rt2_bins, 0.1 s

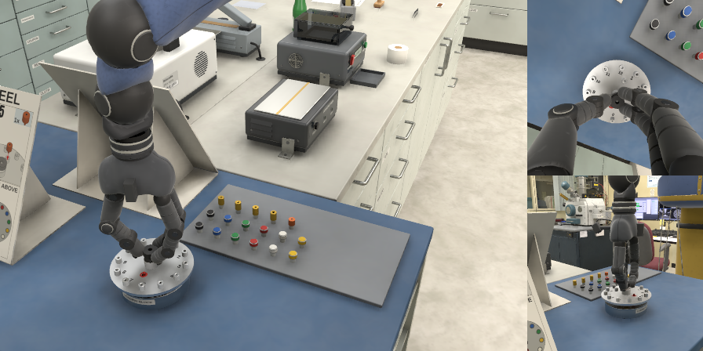R 882 90 84, -1 1 -100, -95 -31 0, 10, tips 0 -17 176, 15 14 177, -15 18 179. Base. Camera 490 667 659, 27 -79 -55, -95 -32 0

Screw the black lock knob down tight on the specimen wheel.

0 128 128 128 129 128 89 255 128 128 128 128 128 128 128 128 128 128 128 128
